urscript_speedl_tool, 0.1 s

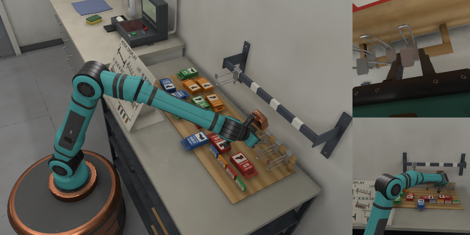R 377 940 869, 68 63 37, -48 0 88, 32. Base. Camera 1031, 2 69 73, 100 -3 0

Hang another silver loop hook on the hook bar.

speedl(in_tool([-0.001, 0.002, 0.002, 0.00, 0.00, 0.00]), a=5)
rq_move(255)
set_base([0.000, 0.000, 0.00])
